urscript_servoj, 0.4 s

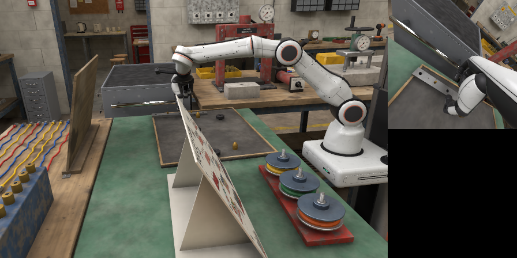R joints 15 42 56 -64 89 57, 737 -307 55, -1 0 -100, 0 -100 0, 31, tips 23 29 163, 23 100 157, 9 62 106, -14 57 93, -30 56 85. Torso joints 347. Base. Camera 854 1090 501, -12 -92 -37, -99 14 -3
servoj([0.2571, 0.7326, 0.9764, -1.1107, 1.5588, 0.9876])
rq_move(197)
set_thumb([0.023, 0.029, 0.163])
set_index([0.023, 0.100, 0.157])
set_middle([0.009, 0.062, 0.106])
set_ring([-0.014, 0.057, 0.093])
set_little([-0.030, 0.056, 0.085])
set_torso([0.347])
set_base([0.000, 0.000, 0.0000])

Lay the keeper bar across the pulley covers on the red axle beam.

servoj([0.2546, 0.7392, 0.9747, -1.1110, 1.5568, 0.9929])
rq_move(209)
set_thumb([0.024, 0.034, 0.155])
set_index([0.024, 0.098, 0.157])
set_base([0.000, 0.000, -0.0003])
